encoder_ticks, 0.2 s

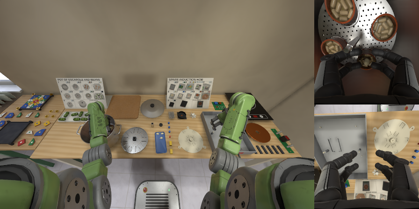R joints 30 -12 77 47 121 147 1, 455 -411 202, 0 0 -100, 0 100 0, 43, tips 18 -30 146, 18 30 146, -18 30 146, -18 -30 146. L joints 23 5 43 47 137 118 -41, 513 398 67, -2 6 -100, 93 37 0, 19, tips 19 18 130, 18 -17 130, -18 -19 131, -18 19 131. Torso joints 847. Base. Head 0 49. Camera 112 0 831, 65 0 -76, 0 -100 0
2388,1914,2925,2584,3420,3722,2055,43,18,-30,146,18,30,146,-18,30,146,-18,-30,146,2309,2109,2542,2586,3602,3386,1579,19,19,18,130,18,-17,130,-18,-19,131,-18,19,131,847,0,0,2048,2049,2609

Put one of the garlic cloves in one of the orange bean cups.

2389,1914,2926,2584,3420,3722,2055,44,18,-30,146,18,30,146,-18,30,146,-18,-30,146,2310,2098,2547,2606,3586,3408,1662,30,19,23,130,18,-23,130,-18,-23,131,-18,23,131,847,0,0,2048,2047,2609
